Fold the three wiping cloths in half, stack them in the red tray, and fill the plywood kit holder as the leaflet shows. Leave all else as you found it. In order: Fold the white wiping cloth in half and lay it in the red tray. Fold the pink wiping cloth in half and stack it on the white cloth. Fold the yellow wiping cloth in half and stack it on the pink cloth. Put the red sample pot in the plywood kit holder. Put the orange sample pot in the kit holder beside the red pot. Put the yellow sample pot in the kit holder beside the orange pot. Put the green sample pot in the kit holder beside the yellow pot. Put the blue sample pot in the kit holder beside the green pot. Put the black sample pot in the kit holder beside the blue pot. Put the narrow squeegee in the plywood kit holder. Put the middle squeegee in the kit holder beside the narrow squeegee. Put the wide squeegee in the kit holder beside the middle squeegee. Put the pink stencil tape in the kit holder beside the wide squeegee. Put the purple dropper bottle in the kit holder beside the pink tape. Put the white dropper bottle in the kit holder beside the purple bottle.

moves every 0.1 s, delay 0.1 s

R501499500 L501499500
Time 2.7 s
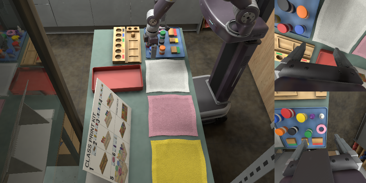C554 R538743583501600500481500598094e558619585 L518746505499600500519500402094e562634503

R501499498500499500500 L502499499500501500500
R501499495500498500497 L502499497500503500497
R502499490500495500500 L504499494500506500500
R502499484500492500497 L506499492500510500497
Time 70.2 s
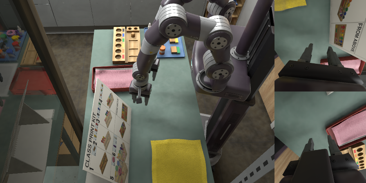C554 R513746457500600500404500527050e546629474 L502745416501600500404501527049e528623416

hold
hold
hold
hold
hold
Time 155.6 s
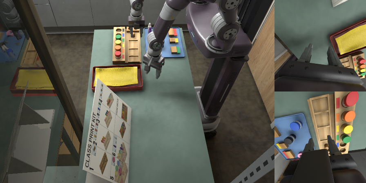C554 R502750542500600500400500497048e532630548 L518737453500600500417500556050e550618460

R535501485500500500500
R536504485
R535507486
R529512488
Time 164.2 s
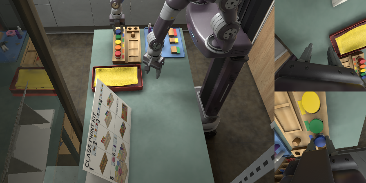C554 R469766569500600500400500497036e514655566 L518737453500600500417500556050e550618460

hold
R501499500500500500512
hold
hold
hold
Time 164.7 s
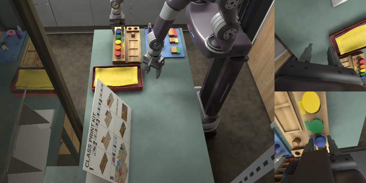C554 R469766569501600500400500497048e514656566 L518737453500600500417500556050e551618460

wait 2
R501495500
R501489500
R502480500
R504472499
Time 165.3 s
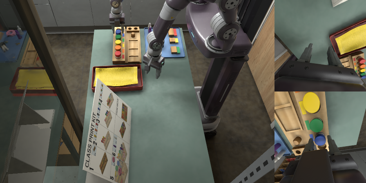C554 R469762569500600500400500497048e515652566 L518737453500600500417500556050e551618460

R513469496
R524471493
R533477491501500500500
R537484490
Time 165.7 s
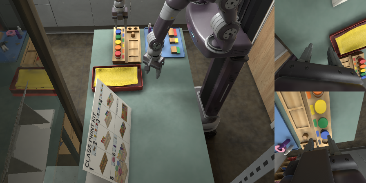C554 R477750566500600500400500497048e521638564 L518737453500600500417500556050e550618460

R540492489
R542497489
R542500489
R541500489
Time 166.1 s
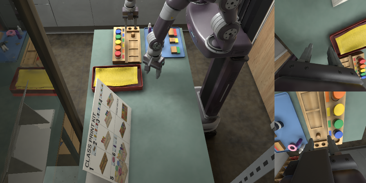C554 R494748561499600501400499497048e529630561 L518737453500600500417500556050e550618460

R541500489
R541501489
R542501489
R542501489
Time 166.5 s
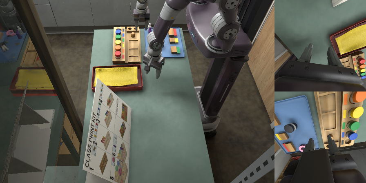C554 R511748556499600501400499497048e535625557 L518737453500600500417500556050e550618460

R541502489
R541503488
R540506489e514501489 Le499500500
R538510489e512506489 Le498500500
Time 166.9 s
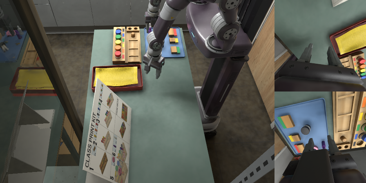C554 R527750551500600500400500497048e541624553 L518737453500600500417500556050e550618460

R531516491e502513487
R524519494e492516486
R516516497e492515489
R510510498e497510494 Le499500500
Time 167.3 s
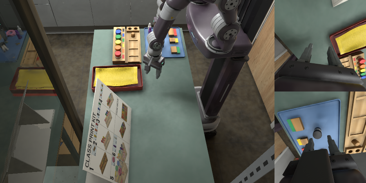C554 R538757548500600500400500497048e540630547 L518737453500600500417500556050e550618460

R506504499
hold
hold
hold
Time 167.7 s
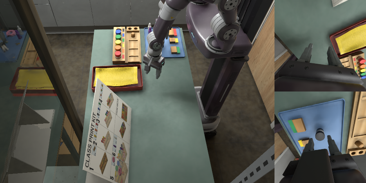C554 R539758547500600500400500497048e540631547 L518737453500600500417500556050e550618460

R500501501
R500503501
R501506501
R502509501
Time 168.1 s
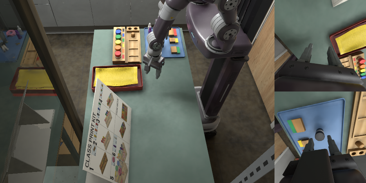C554 R539760548500600500400500497048e539632547 L518737453500600500417500556050e550618460

R502512501
R501514501
R500513501
R500511500
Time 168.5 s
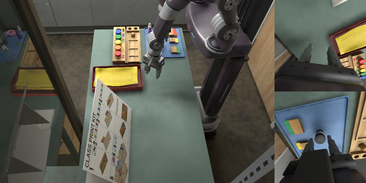C554 R539765548500600500400500497048e536638546 L518737453500600500417500556050e550618460

R501508500
R501504500
R501501500
hold
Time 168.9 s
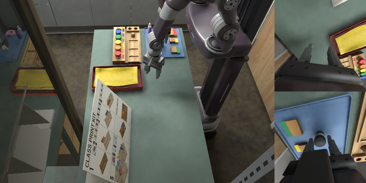C554 R539768548500600500400500497048e535641546 L518737453500600500417500556050e550618460

hold
R501500501500500500496
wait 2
R501499500500500500496
hold
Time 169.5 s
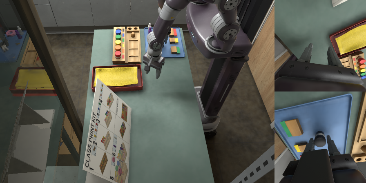C554 R539768548500600500400500497040e535641546 L518737453500600500417500556050e550618460

R500499500500500501496
hold
R501499500500500500496
hold
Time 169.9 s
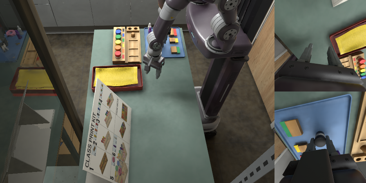C554 R539768548500600500400500497036e535641546 L518737453500600500417500556050e550618460

R501499501500500500496
hold
hold
hold
R501496500
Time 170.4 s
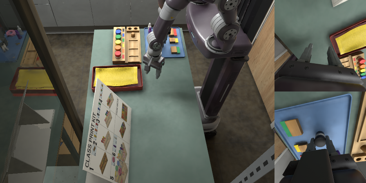C554 R539768548500600500400500497036e535641546 L518737453500600500417500556050e550618460

R501490500
R501481500
R500474500
R495469503
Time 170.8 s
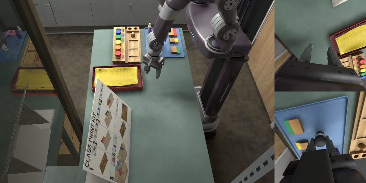C554 R539761548500600500400500497036e538634547 L518737453500600500417500556050e550618460

R489468506
R480474510e500476515 Le501500500
R472482513e495485517
R468489517e494493518
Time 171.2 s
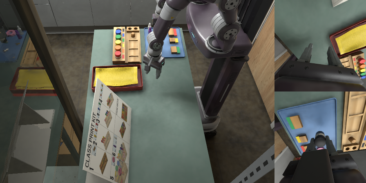C554 R531750552500600500400500497036e541623553 L518737453500600500417500556050e550618460

R468493519e493498518
R468494520e491500517
R467495520e490502516
R467497520e488505515
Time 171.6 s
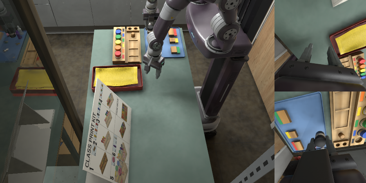C554 R517748560500600500400500497036e537623560 L518737453500600500417500556050e550618460

R467498520
R466498519
R466498518
R466499517
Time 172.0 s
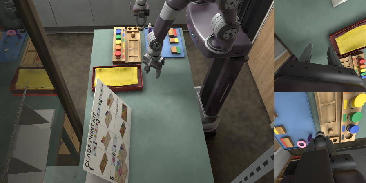C554 R503747568500600500400500497036e532627565 L518737453500600500417500556050e550618460

R466500517
R466501516
R466501516
R465502515
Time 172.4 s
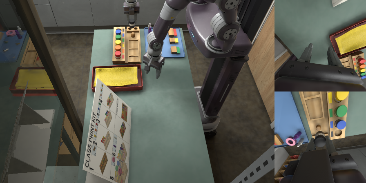C554 R488748575501600500400501497036e526632570 L518737453500600500417500556050e550618460

R465504513
R465507511500500501500
R467510508
R475516505
